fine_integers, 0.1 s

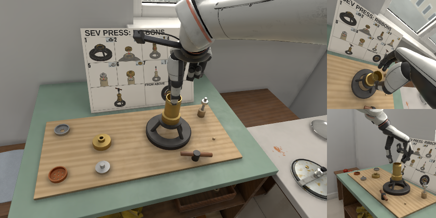R 764 -134 189, -1 0 -100, 85 -53 -1, 50, tips 21 30 176, 34 101 178, 9 102 178, -14 58 86, -31 57 78. Camera 343 163 559, 64 -40 -65, -46 -88 10
76374,-13387,18947,-27486,-15176,144,5010,2096,3018,17633,3383,10111,17780,903,10206,17758,-1415,5832,8581,-3117,5658,7754

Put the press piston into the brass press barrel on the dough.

76367,-13385,18938,-27485,-15175,148,5072,2113,2927,17627,3381,10140,17778,899,10239,17753,-1415,5732,9281,-3024,5594,8133
